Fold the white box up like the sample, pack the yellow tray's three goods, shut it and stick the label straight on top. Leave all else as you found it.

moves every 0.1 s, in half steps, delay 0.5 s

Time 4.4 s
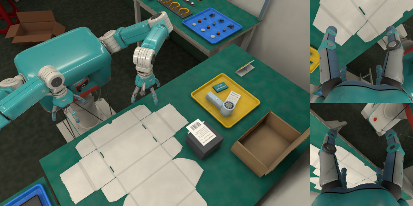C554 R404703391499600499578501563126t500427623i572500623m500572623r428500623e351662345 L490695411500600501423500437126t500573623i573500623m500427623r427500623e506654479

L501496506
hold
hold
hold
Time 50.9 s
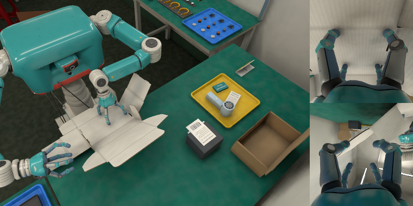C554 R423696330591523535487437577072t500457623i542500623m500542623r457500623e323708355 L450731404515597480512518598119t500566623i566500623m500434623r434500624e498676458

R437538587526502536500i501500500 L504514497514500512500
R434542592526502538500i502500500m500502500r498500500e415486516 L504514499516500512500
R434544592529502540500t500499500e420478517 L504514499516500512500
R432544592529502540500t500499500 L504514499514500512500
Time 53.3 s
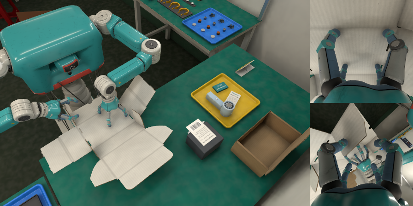C554 R409711397557568546553427543080t500452623i546500623m500546623r454500623e314699353 L451731403500600499511501599119t500566623i566500624m500434623r434500623e498678457

R509532507
R502510502 Lt500500501m500500501
R495480495t500497500
R486452488t500496500 Li500500501r501500501
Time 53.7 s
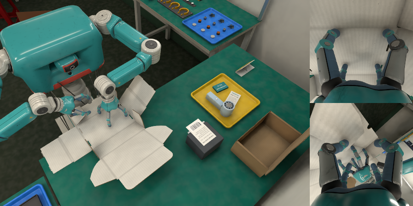C554 R418719404555571544555430545077t500455623i546500623m500546623r454500623e327703354 L451731403500600499511501599119t500566623i566500623m500434623r434500623e497678457

R470436474503500495500
R456434465505500493500t500497500
R444444454505500493500 Li499500500
R439454451507500493500t500500501
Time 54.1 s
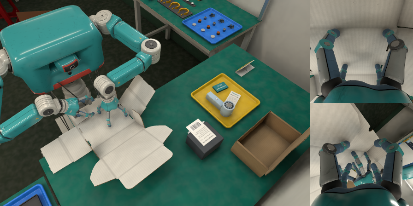C554 R419721405555571544555430545076t500457623i546500623m500546623r454500623e327705354 L450731403501600499511501599119t500566623i567500623m500434623r434500623e497678457

R447466458505500493500t500501500 Lt500499500
R462478468503500495500
R481488483 Lt500499499
Li498500500
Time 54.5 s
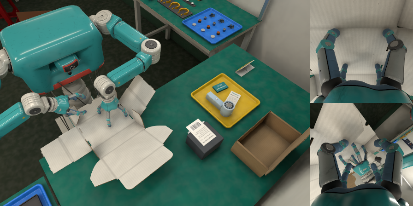C554 R410708398557568546553427543079t500453623i546500623m500546623r454500623e316698352 L450731403500600499511501599119t500566624i567500623m500434623r434500624e497678457

R500498500 Lt500499500r501500500
Li498500501
Lt500495501i495500501m500502500r503500500
R502498502499506504500 L503508504t500494502i490500503m500507502r507500502
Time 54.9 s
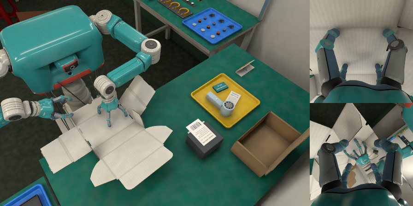C554 R402703391560564548550424540078t500454623i546500623m500546623r454500623e305696354 L450731403500600499511501599119t500566623i567500623m500434624r434500624e497678457

R503498506498514511500 L503502504t500481503i472500503m500525503r526500503
R504496514494526523500 L503490504t500467501i452500497m500547498r547500498
R505496519491536534500 L502482502t500460496i442500487m500558488r558500488
R507496521490544540500 L504480497t500467491i455500481m500546482r546500482
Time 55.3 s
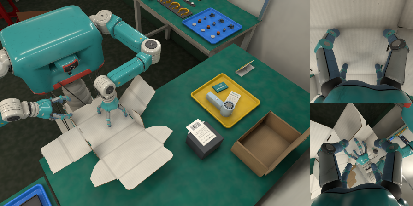C554 R402703391560565548550424541078t500454623i546500623m500546623r454500623e304696354 L450731403500600499511501599119t500567622i567500622m500434623r434500623e497678457

R508496523489550542500 L507482493t500513499i524500501m500477500r477500500
R508496525489550544500 L511490490r462500507
R510498525489550544500 L512496488t500510503i522500508m500479507r478500507
R511508529486546537500 L512498486t500497500i505500501m500495500r495500500
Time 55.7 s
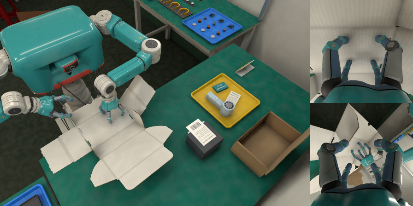C554 R403703393556576534568435533078t500454623i546500623m500546623r454500623e310688351 L451729403500600500511500599048t500535624i525500621m500474623r474500623e498677457

R514522534480540529500 L512500486t500505500i500500501m500500499r501500500e497494496
R519546544475530518500 L512500486t500501500i502500500m500498500r498500500
R525568553468520505500 L512500488i499500500m500500501r500500501
R525582557465510497500e615506548 L510502488t500491499i492500498m500508499r508500499
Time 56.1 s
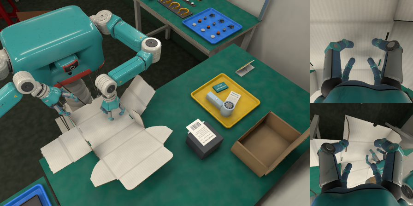C554 R404703397537593509592463507078t500454623i546500623m500546623r454500623e332675348 L453727401500600500511500599070t500543623i540500623m500460623r460500623e498676457

R523588553464504492500e608498558 L509504491t500498500i499500500m500501500r501500500
R512586537470502489500e584496553 L507508493t500499500
R503578520475500486500e557506539 L503514495
R508554497486500490500e526510520 L500518498
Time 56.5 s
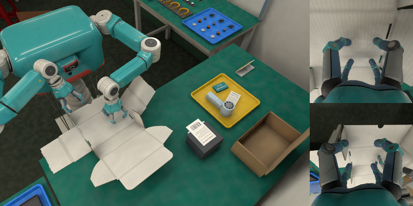C554 R408713405523596484596475491078t500454623i546500623m500546623r454500623e356671354 L456728398500600500511500599067t500541623i539500623m500461623r461500623e497675456

R515528479493500495500e497510496 L500518502
R518508475 L500518502
R515502481 L500520502
R509498491
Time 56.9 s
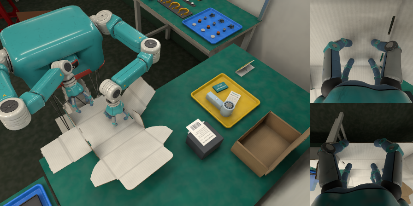C554 R412731412530588462594466496078t500454623i546500623m500546623r454500623e375671365 L458730396500600500511500599062t500538623i537500623m500463623r463500623e497676456

Li501500501
hold
hold
R502482498t500500501i501500500m500501500r499500500 Lt500499501r499500501
